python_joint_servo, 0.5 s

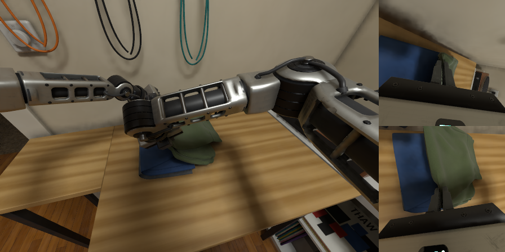R joints 93 1 -101 96 -119 92 80, 454 45 904, 54 -16 -83, 22 -92 32, 7. L joints 98 30 -117 77 -84 25 70, 642 93 903, 55 -44 -71, 18 -77 61, 4. Torso joints 364. Base. Head -3 41. Camera 124 -4 1245, 75 -4 -66, -5 -100 0
right.servo_j([1.629, 0.010, -1.759, 1.681, -2.084, 1.614, 1.388])
right.gripper.move(0.007)
left.servo_j([1.719, 0.519, -2.046, 1.339, -1.461, 0.444, 1.213])
left.gripper.move(0.004)
torso.move(0.364)
base.move(0.000, 0.000, 0.000)
head.move(-0.050, 0.720)

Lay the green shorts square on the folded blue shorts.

right.servo_j([1.581, -0.144, -1.801, 1.526, -2.095, 1.632, 1.385])
right.gripper.move(0.004)
left.servo_j([1.620, 0.618, -1.964, 1.326, -1.340, 0.454, 0.977])
left.gripper.move(0.001)
